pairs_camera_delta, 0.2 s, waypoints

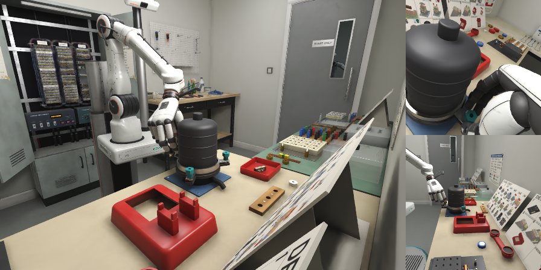R -96 50 788, 23 95 20, -38 27 -89, 23, tips 21 44 176, 33 89 178, 9 88 178, -14 57 94, -30 56 84. Base. Camera 361, 1 -96 -29

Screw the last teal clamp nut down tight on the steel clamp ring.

position x=-1 y=-1 z=+1 rotation rx=-0.5 ry=-5.1 rz=-1.8 grip=-7 thumb thumb_x=+0 thumb_y=+4 thumb_z=+0 index index_x=+0 index_y=-4 index_z=+0 middle middle_x=+0 middle_y=-2 middle_z=+0 ring ring_x=+0 ring_y=+0 ring_z=-1 little little_x=+0 little_y=+0 little_z=+0 | base forward=+0 left=+0 turn_left=+0.0
